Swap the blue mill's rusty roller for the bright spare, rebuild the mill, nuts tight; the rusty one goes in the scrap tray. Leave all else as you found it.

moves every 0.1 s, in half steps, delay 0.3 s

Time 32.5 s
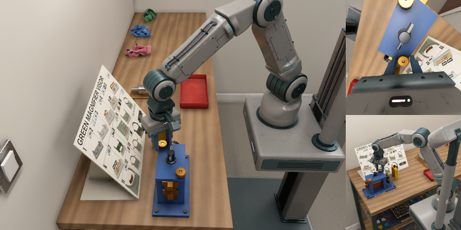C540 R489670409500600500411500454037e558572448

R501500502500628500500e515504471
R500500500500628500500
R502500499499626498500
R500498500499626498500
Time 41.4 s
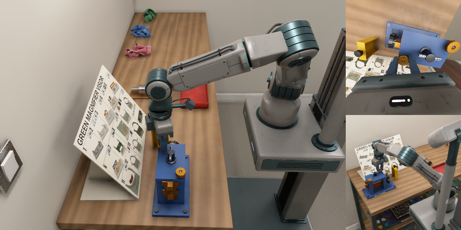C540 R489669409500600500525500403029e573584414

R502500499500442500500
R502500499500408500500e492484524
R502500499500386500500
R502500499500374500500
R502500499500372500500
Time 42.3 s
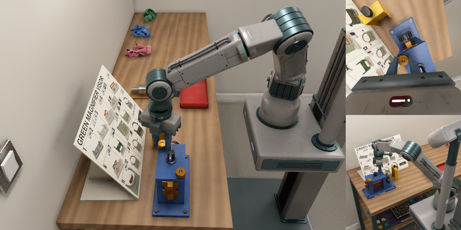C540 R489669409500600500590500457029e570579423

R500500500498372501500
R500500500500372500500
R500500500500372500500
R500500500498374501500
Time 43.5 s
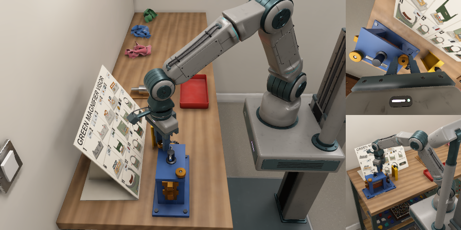C540 R489669409500600500432500574029e562573441

R500500500500372500500
R500500500500372500500
R500500500500372500500e490500518
R500500500500376500500
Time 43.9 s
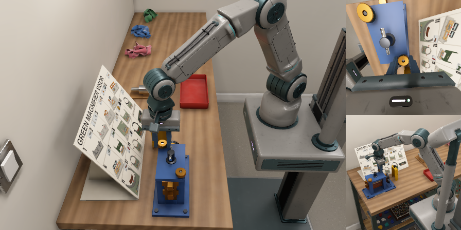C540 R489669409500600500400500495029e559572447

R500500500500394500500
R500500500500420500510
R500500500500454500508
hold
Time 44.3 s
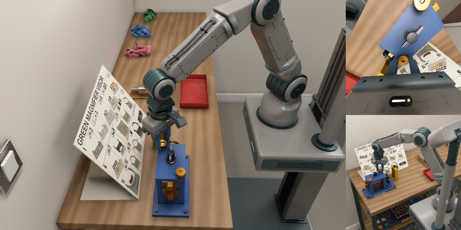C540 R489669409500600500432500427029e557572451

hold
R500500500500506500500
R500500500500528500500
R500500500500556500500
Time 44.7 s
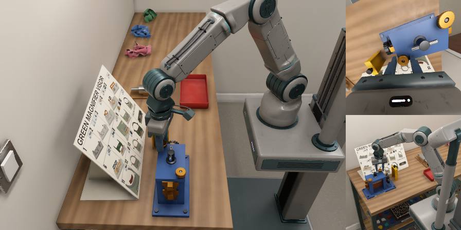C540 R489669409500600500474500404037e555572453

R500498500500588500500
R501498502500612500500
R500500500500624500500
R500500500500628500500e518500472
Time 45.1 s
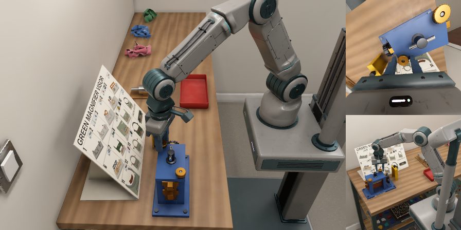C540 R489669409500600500456500410037e556572452

R500500500500628500500
R502500499500628500500
R501500502500628500500
R500500500500628500500
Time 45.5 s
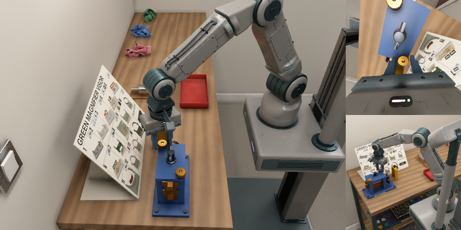C540 R489669409500600500405500469037e558572448

R500500500500628500500
R500500500500626500500
R500500500499626498500e514506470
R500500500499628498500
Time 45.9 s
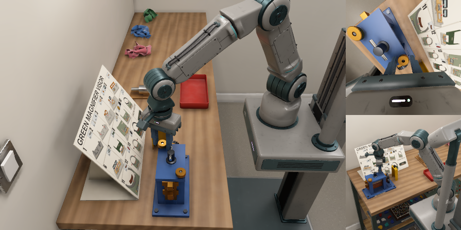C540 R489669409500600500416500554037e561572443

R500500500500628500500
R500500500500628500500
R501500502500628500500
R500500500500628500500
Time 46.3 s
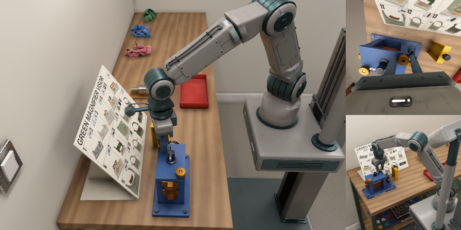C540 R489669409500600500488500599037e564573438

R500500500500626500500e515512464
R500500500500626500500
R500500500500628500500
R500500500500628500500
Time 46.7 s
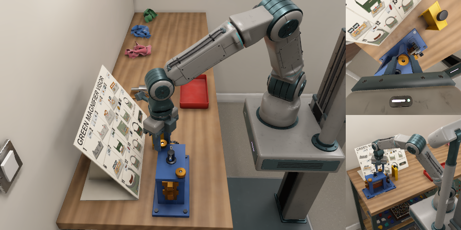C540 R489669409500600500569500573037e566575432

R500500500500628500500
R501500502499628498500e515522460
R500500500500628500500
R500500500500624500500
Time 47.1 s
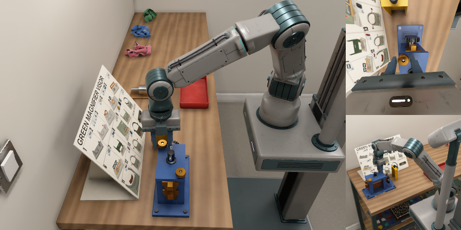C540 R489669409500600500600500504037e569577425

R500500500500604500500
R501500502500580500463
R500500500500546500500
hold
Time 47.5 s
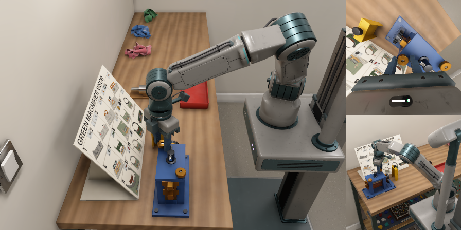C540 R489669409500600500559500419037e572582417

hold
hold
hold
R502502499500472500500
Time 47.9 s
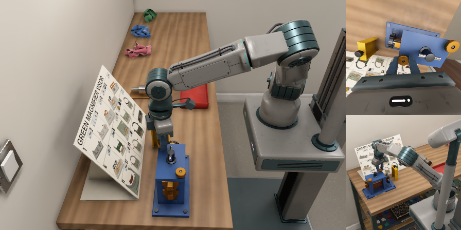C540 R489669409500600500524500403029e573584414

R502500499500442500500
R502500499500408500500
R502500499500386500500
R502500499500372500500e487480535
R502500499500368500500
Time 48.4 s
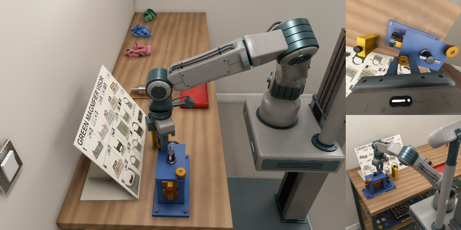C540 R489669409500600500541500409029e573583416

R502500499500370500500
R502500499500370500500
R502500499500370500500
R502500499500370500500
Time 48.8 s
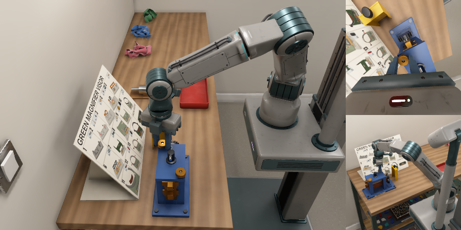C540 R489669409500600500594500467029e570579423

R502500499500372500500
R502500499500370500500
R502500499500370500500e488490526
R502500499500370500500
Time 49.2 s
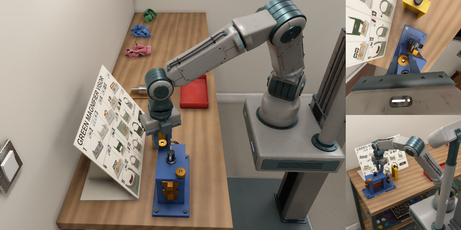C540 R489669409500600500586500552029e567576430

R502500499500372500500
R502500499500372500500
R500500500500372500500
R500500500500372500500
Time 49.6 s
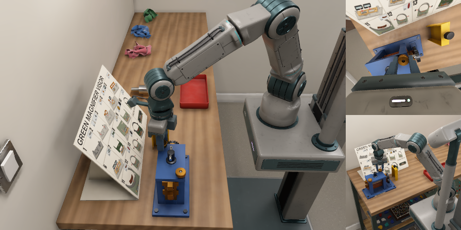C540 R489669409500600501525499597029e565574436

R500500500500372500500
R500500500500372500500e490498521
R500500500500372500500
R500500500500372500500
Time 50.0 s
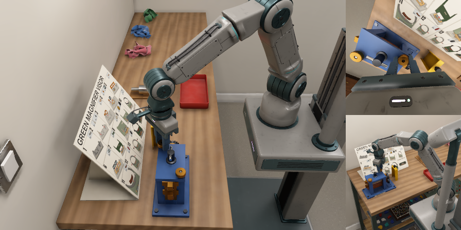C540 R489669409500600500433500574029e562572442

R500500500500372500500
R500500500500372500500
R500500500500372500500
R500500500500376500500
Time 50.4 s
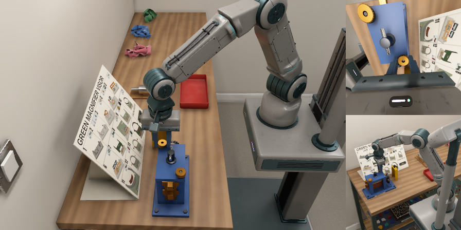C540 R489669409500600500400500496029e559572446

R500500500500394500500e493500514
R500500500500418500510
R500500500500454500508
R500500500500482500500
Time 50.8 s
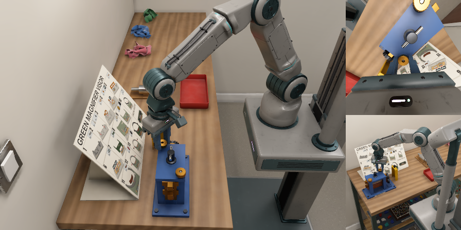C540 R489669409500600500431500427029e557572451

hold
R500500500500504500500
R500500500500528500500
R500500500500556500500
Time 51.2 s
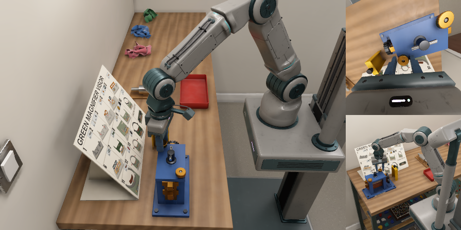C540 R489669409500600500473500404037e556572453

R500500500500588500500
R501500502500610500500
R500500500500622500500
R500498500500626500500
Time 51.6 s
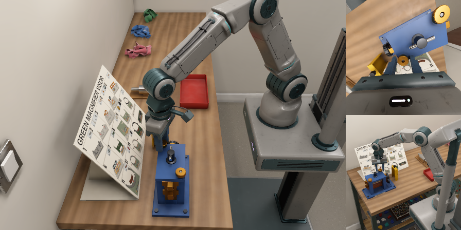C540 R489669409500600500457500410037e556572452

R500500500500626500500e516502473
R500500500500626500500
R502500499500624500500
R500500500500626500500
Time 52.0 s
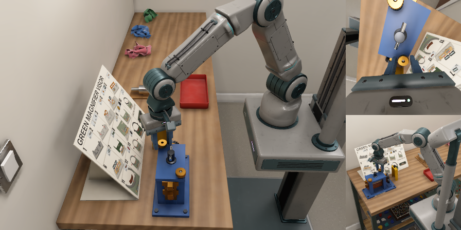C540 R489669409500600500405500468037e558572448

R499500503500626500500
R500500500500626500500
R500500500499626498500e515504471
R500500500499626498500
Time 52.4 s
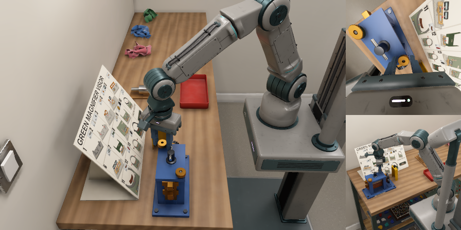C540 R489669409500600500414500551037e561572443

R500500500500624500500
R500500500500624500500
R500500500500626500500
R500500500500626500500
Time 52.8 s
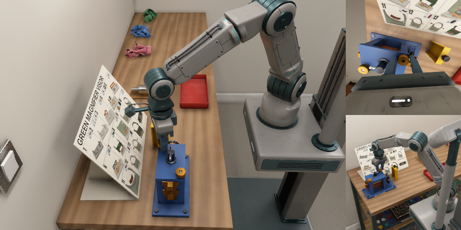C540 R489669409500600500484500599037e564573438

R500500500500626500500e516510466
R501500502500626500500
R500500500500626500500
R500500500500624500500
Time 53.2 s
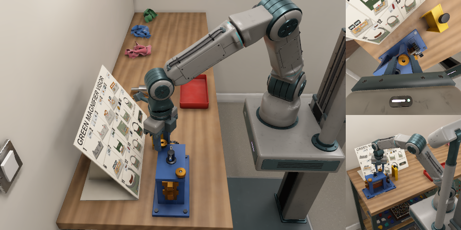C540 R489669409500600500564500576037e566575433

R500500500500624500500
R502500499499622498500e516520461
R500500500500604500500
R500500500500580500463
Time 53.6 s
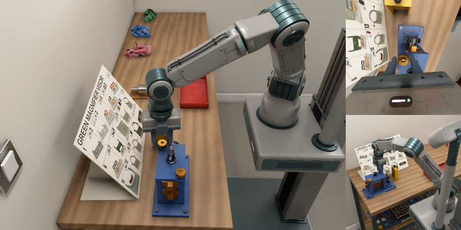C540 R489669409500600500600500501037e569577426

R500500500500544500500
R503500501499518498500
hold
hold
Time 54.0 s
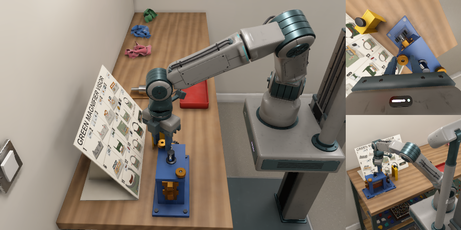C540 R489669409500600500579500439037e571581420

hold
R503500501500472500500
R503500501500444500500
R503500501500412500500
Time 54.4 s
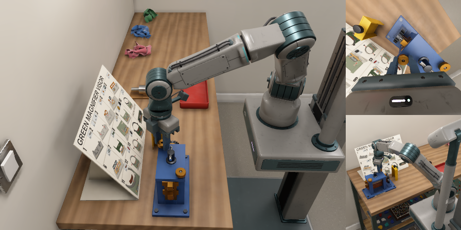C540 R489669409500600500570500428028e571581419

R503500501500392500500
R503500501500380500500
R501500502500376500500
R501500502500376500500
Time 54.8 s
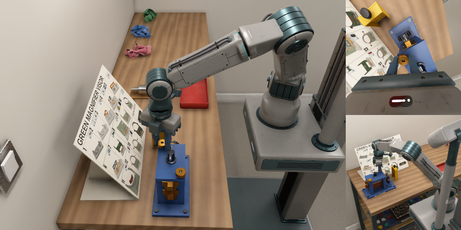C540 R489669409500600500593500462028e570579422

R501500502500376500500e490488528
R500500500500378500500
R500500500500380500500
R500500500500380500500
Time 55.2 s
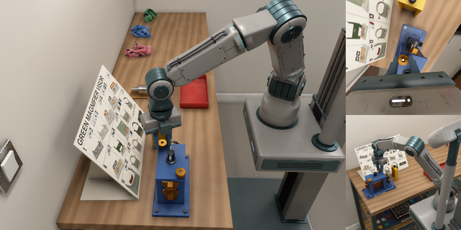C540 R489669409500600500590500544028e568576429

R498500501500378500500
R498498501498378501500
R497498499498380501500
R497496499501380502500
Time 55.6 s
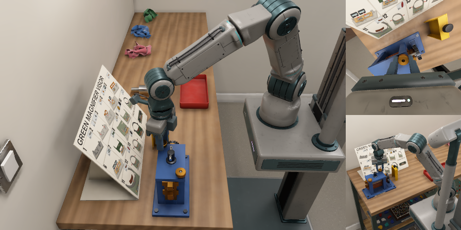C540 R489669409501600500528500596028e565574435

R499496498498380501500e493496519
R499494498498378501500
R499494498498378501500
R499492498498378501500
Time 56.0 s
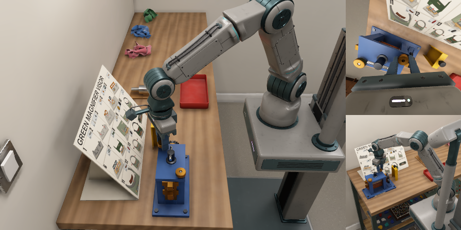C540 R489669409501600501448500585028e562573440

R499490498498380501500
R499490498500380500500
R501490497498380501500
R501490497498380501500
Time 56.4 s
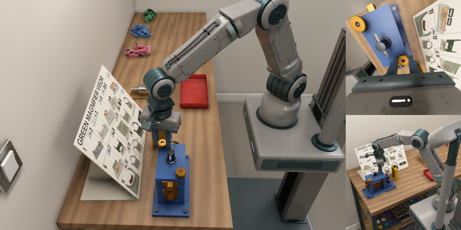C540 R489669409500600500402500519028e561572445

R502492499500382500500
R500500500500400500500
R500502500500424500500
R502500499500456500500
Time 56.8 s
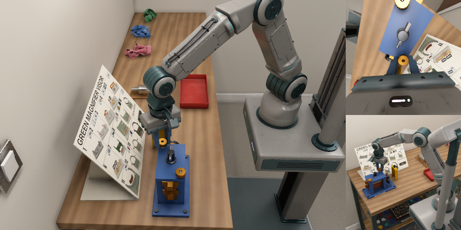C540 R489667409500600500420500440028e558572450

hold
hold
hold
R502482499e509496496
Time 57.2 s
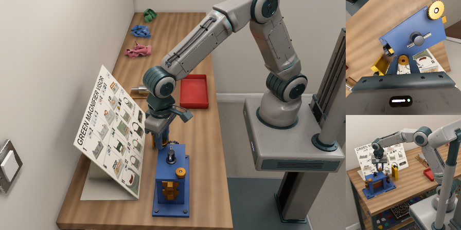C540 R489667409500600500455500411028e557572452

R504468502499502498500
R517466515499506498500
R531484537500514500500
R548510557500532500500
R559532569500548500500
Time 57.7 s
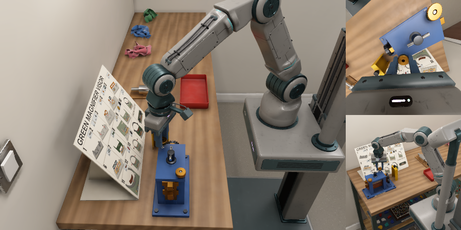C540 R489664409500600500455500411028e558571452

R564550573500558500500
R563560572500560500500
R559566566501562497500
R555570564501562497500
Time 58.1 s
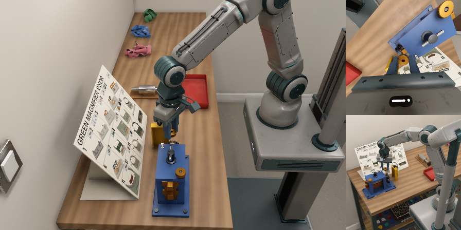C540 R497665418500600500438500421028e566566457

R553578561502562499500
R550582556500562500500
R543588548500560500500
R534592542500556500500
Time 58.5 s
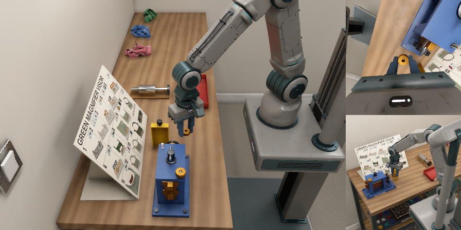C540 R508676431500600500414500449028e572564460

R523586528500538500500
R514570515500522500500
R506548506
R501528502
